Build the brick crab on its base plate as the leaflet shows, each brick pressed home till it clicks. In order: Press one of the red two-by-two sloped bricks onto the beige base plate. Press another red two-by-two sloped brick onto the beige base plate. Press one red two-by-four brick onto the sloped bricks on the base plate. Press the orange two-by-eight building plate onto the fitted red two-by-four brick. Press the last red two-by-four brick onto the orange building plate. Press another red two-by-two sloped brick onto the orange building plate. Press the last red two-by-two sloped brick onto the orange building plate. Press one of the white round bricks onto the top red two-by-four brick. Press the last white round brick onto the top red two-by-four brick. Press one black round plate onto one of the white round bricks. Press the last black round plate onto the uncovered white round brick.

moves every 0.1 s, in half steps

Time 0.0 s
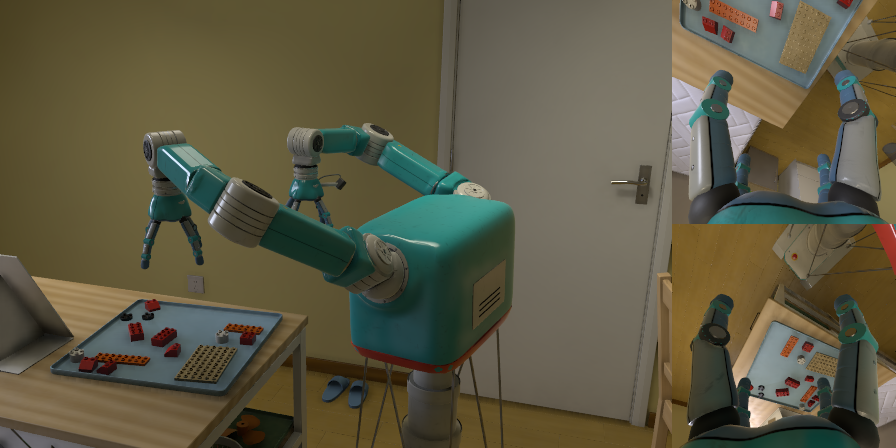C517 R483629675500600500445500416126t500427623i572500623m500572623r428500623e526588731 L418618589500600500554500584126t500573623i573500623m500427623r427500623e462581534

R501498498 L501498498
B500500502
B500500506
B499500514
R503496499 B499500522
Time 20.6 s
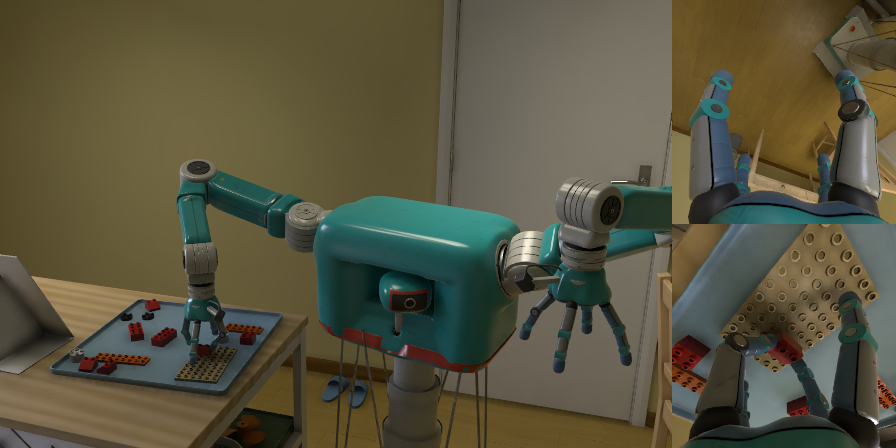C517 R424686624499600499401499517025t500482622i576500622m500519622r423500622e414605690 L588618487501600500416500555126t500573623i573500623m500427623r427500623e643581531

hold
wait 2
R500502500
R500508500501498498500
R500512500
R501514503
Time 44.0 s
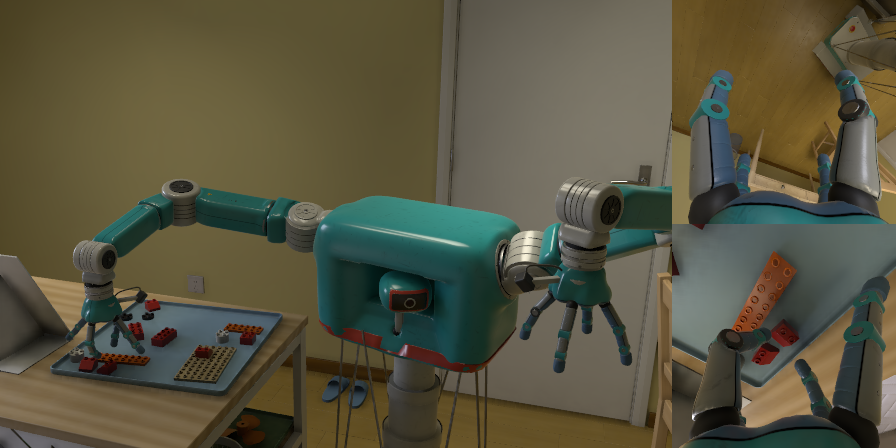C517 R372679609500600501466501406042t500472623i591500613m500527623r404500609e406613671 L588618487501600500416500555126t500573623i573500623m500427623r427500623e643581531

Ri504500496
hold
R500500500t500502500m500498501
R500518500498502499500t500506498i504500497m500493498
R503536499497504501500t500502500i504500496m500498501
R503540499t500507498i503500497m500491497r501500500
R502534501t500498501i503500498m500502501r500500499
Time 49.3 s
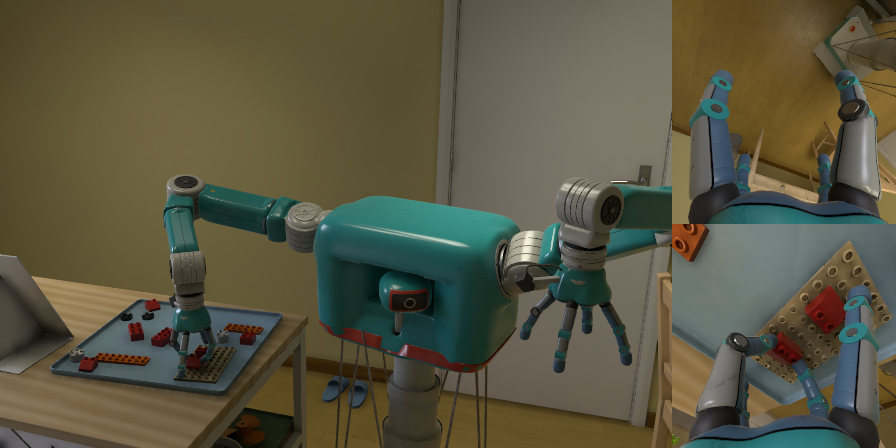C517 R421686609500600500599500483025t500482622i583500619m500520622r423500622e408612677 L588618487501600500416500555126t500573623i573500623m500427623r427500623e643581531

hold
R502500501
R502506501
R501512503502500501500
R501512503
R501514503
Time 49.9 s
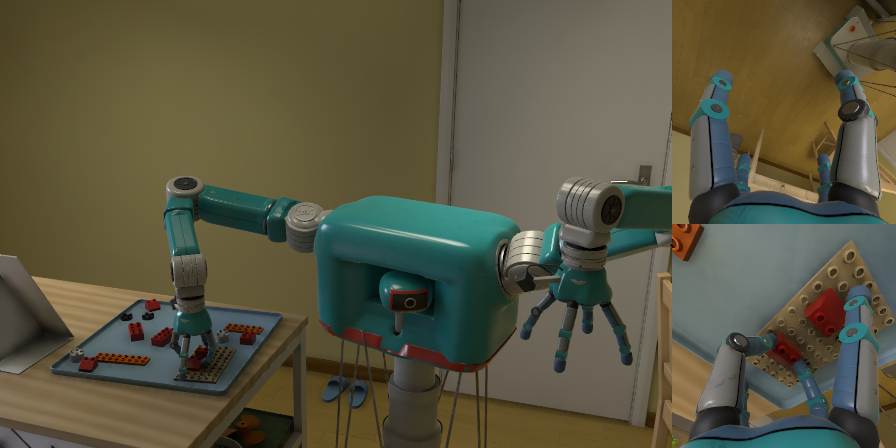C517 R421688609499600500599501483025t500482622i583500619m500520622r423500622e408612677 L589618487500600500416500555126t500573623i573500623m500427623r427500623e643581531

R501514503
R501512503
hold
hold
R499498502t500515492m500476487r501500500
R501498503t500499500m500499500r499500500
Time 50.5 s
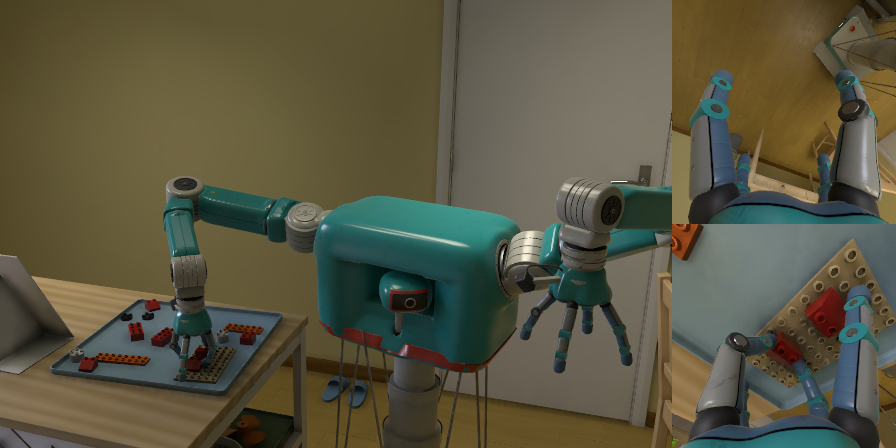C517 R421688609500600500599500483026t500481622i583500619m500520622r424500622e408613677 L588618487501600500416500555126t500573623i573500623m500427623r427500623e643581531

R501498503t500499500m500501500r499500500
R501496503t500498500m500502500r499500500
R501492503t500498500m500503500r501500500
R499482502t500495500i504500498m500505500r495500497
R497460505500502500500t500494500i507500495m500505500r490500494
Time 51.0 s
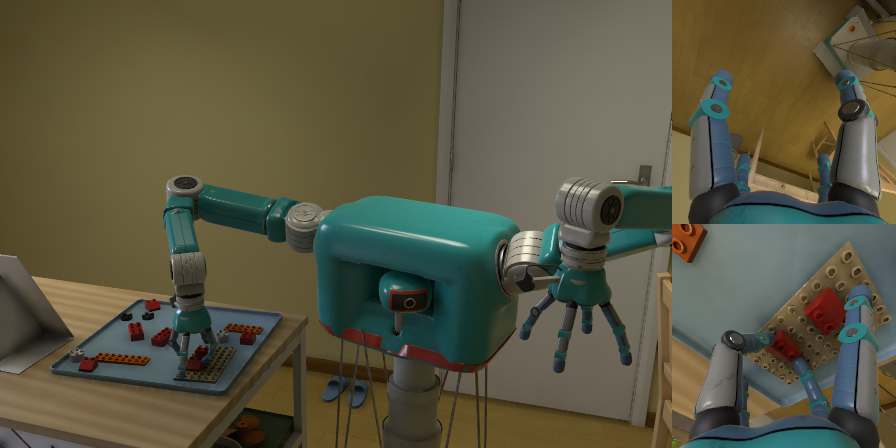C517 R421685610500600500599500483035t500476622i585500617m500525623r421500621e408612677 L588618487501600500416500555126t500573623i573500623m500427623r427500623e643581531

R492444514i509500493r488500493
R474454538500506500500r489500493
R456472562500510500500t500499501r490500492
R447488578500512500500i504500497r492500494
R447496582500512500500i504500497
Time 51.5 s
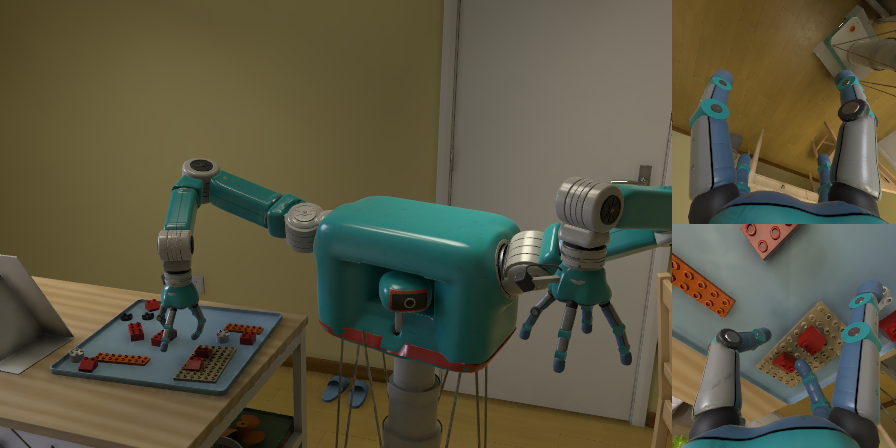C517 R411677624500600500597500475042t500472623i590500614m500528623r406500610e415604691 L588618487501600500416500555126t500573623i573500623m500427623r427500623e643581531

R445500581500512500500i503500498
R444500579500512500500i503500497r499500499
R449500574500510500500i504500497
R455500567500510500500i504500496
R467504550500508500500
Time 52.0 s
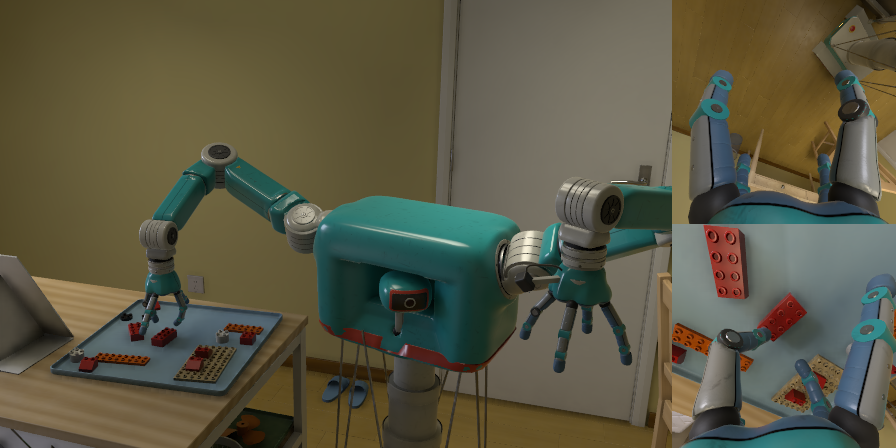C517 R398678644500600500594500465042t500472623i595500610m500528623r404500609e425597703 L588618487501600500416500555126t500573623i573500623m500427623r427500623e643581531

R477508533500504500500i502500498
R488506516
hold
hold
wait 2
R503520499502502501500
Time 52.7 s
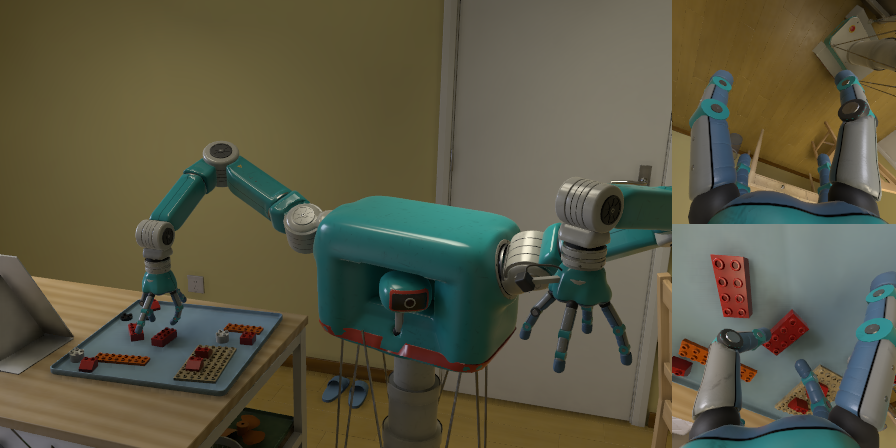C517 R396679647500600500594500465042t500472623i596500608m500528623r404500609e427596704 L588618487501600500416500555126t500573623i573500623m500427623r427500623e643581531

R504540498
R503544499
R500536500
R500518500
R502504501
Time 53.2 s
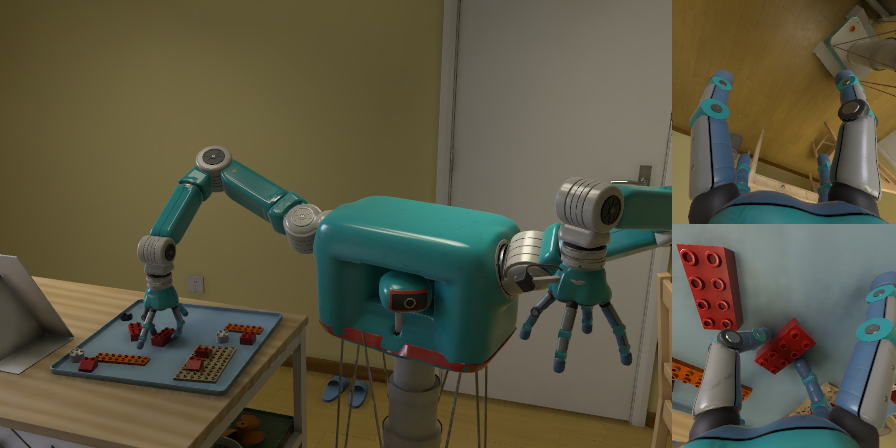C517 R396688646500600501593500464042t500472623i596500608m500528623r404500609e423599701 L588618487500600500416500555126t500573623i573500623m500427623r427500623e643581531

hold
hold
hold
Rt500506500m500496501
hold
Rm500496500
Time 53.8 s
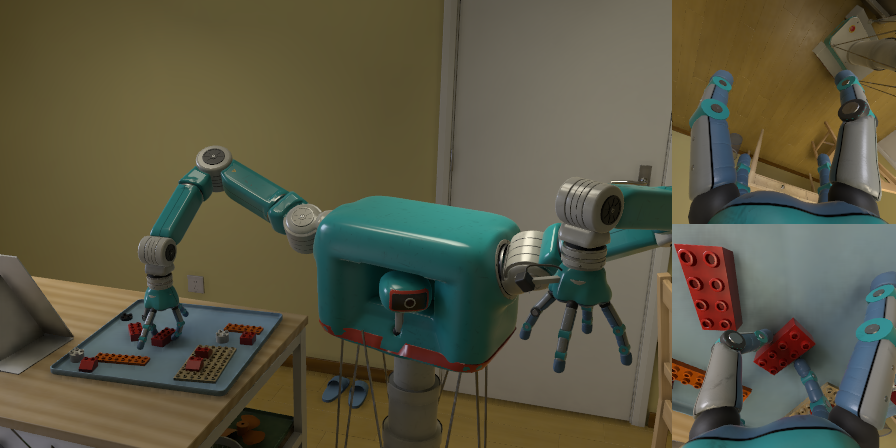C517 R396689646500600501593500464036t500476623i596500608m500526623r404500609e423599702 L588618487501600500416500555126t500573623i573500623m500427623r427500623e643581531

Rt500506500m500494500
Rt500506500m500494500
Rt500506500
Rt500507497i500500501m500490496
Rt500518489i497500503m500473484r504500503
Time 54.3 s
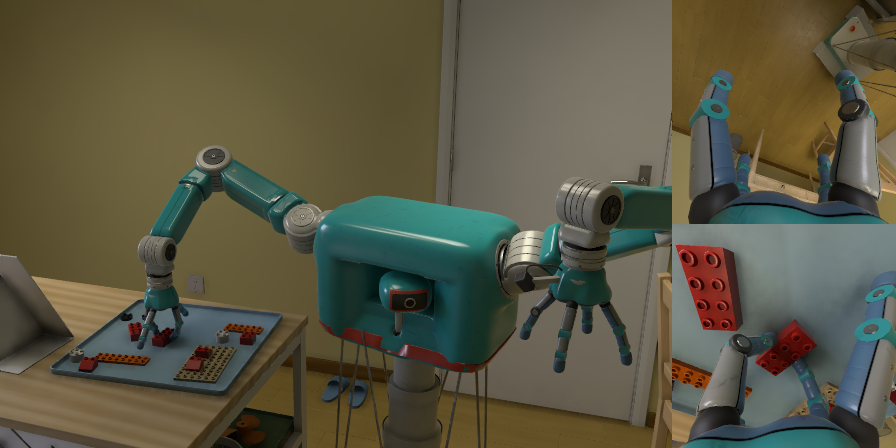C517 R396688646500600501593500464028t500481624i597500608m500522624r404500609e423599702 L588618487501600500416500555126t500573623i573500623m500427623r427500623e643581531

Rt500528480i495500504m500461469r505500504
Rt500530477i493500506m500459465r505500504
R506488494t500530478i493500505m500459466r505500504
R517470482500498500500i495500503r505500504
R533456461500494500500r506500504
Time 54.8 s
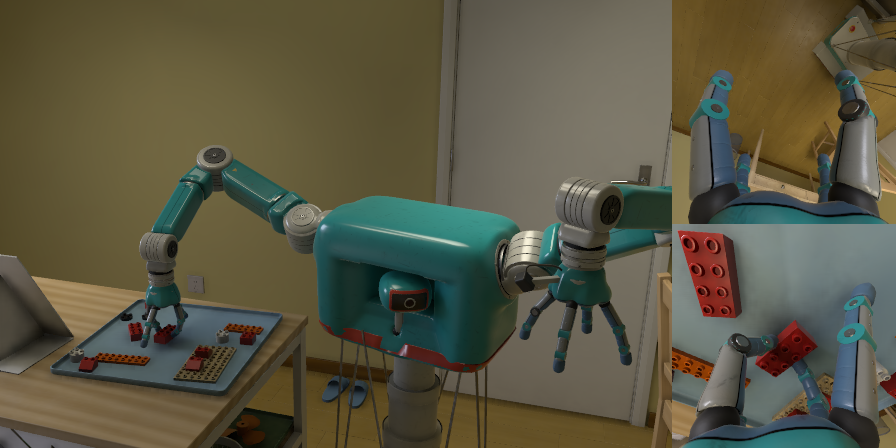C517 R398685644500600501594500465025t500483622i585500618m500521623r411500615e424598702 L588618487501600500416500555126t500573623i573500623m500427623r427500623e643581531

R552456440498488499500t500529479i499500501r506500504
R564462428498484499500r506500504
R568468424500482500500r506500503
R568478424500482500500r506500503
R565486429500484500500
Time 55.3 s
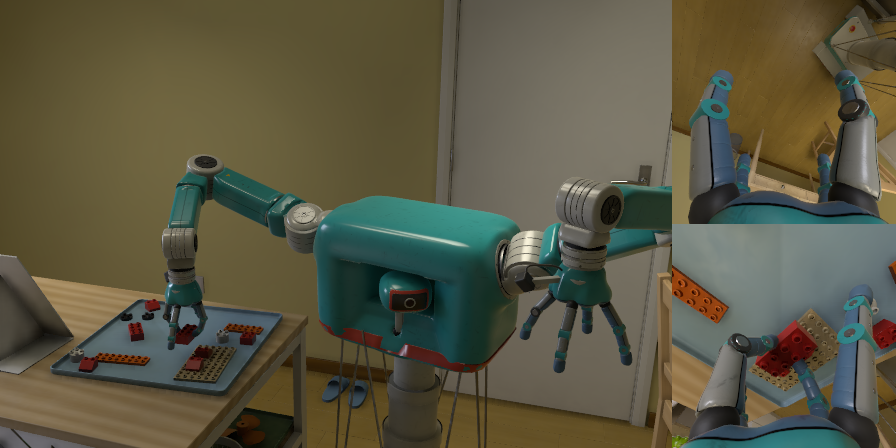C517 R416677624500600500598500479025t500483622i584500618m500521623r420500620e417602694 L588618487501600500416500555126t500573623i573500623m500427623r427500623e643581531

R553500443500488500500r505500503e466522446
R535514462498494499500
R519516479
hold
hold
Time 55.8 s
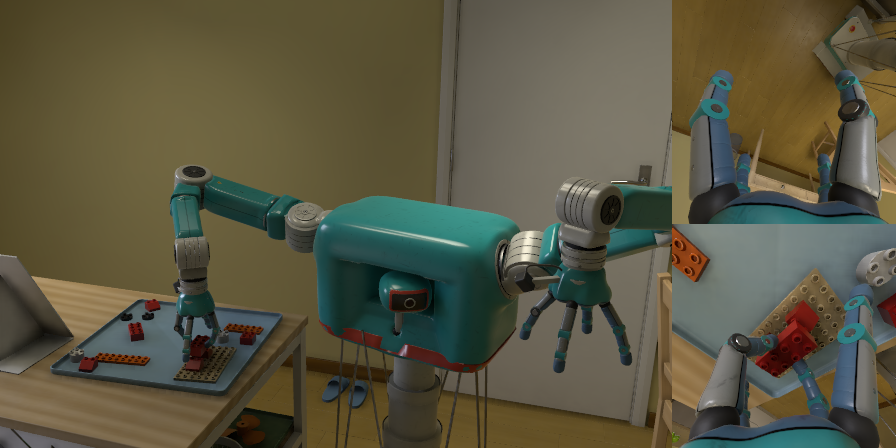C517 R422680616500600500599500483025t500483622i585500618m500521623r424500622e411607685 L588618487501600500416500555126t500573623i573500623m500427623r427500623e643581531

R501498503
hold
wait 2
R499500502
R497504505503498499500
hold
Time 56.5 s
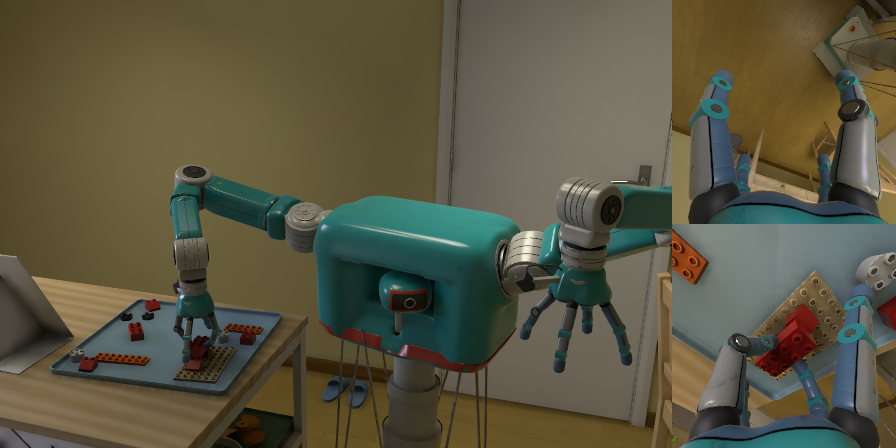C517 R422680617500600501599500484025t500483622i585500618m500521623r424500622e411607685 L588618487501600500416500555126t500573623i573500623m500427623r427500623e643581531

R501500503500500500500
hold
hold
hold
R500500500
R502506501
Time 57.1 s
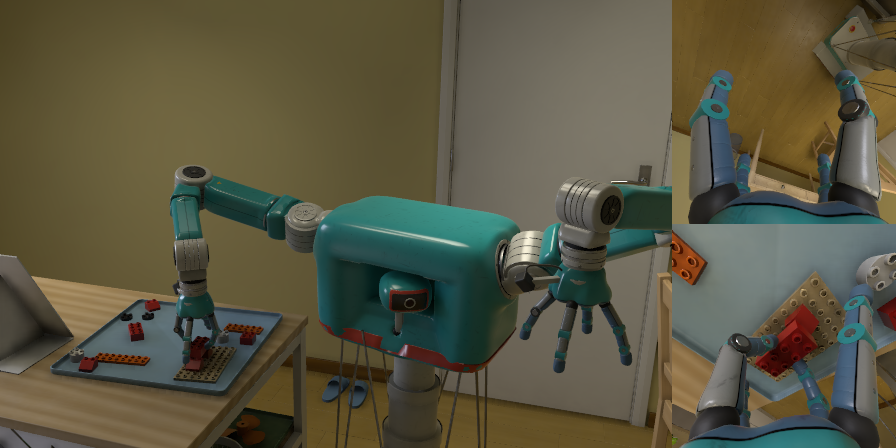C517 R422681617500600500599500484025t500483622i585500618m500521623r424500622e411607685 L588618487501600500416500555126t500573623i573500623m500427623r427500623e643581531

R502512501
R502512501
R502512501
R501514503498502499500
R501512503
